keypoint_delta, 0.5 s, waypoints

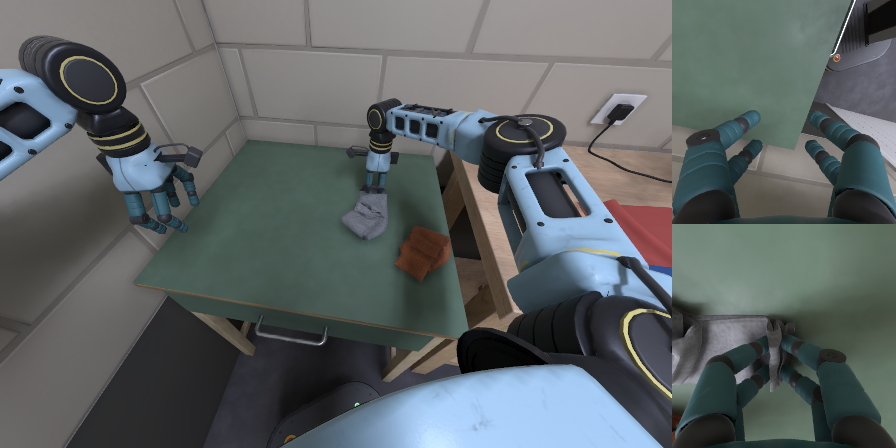R 120 468 564, 0 100 0, 15 0 99, 3, tips 18 -16 130, 19 3 131, -19 1 130, -19 -18 130. L -292 306 293, -1 100 0, 9 0 -100, 49, tips 18 32 131, 19 -32 131, -19 -33 131, -19 33 131. Base. Head -24 49. Camera 628, 0 75 66, 100 0 0

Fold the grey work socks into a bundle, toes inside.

R476445454514501524517497514t500529483i500461464m500463466r500541473 L500500501501500495500500504t500501500i500500500m500500500r500500500 B500500500
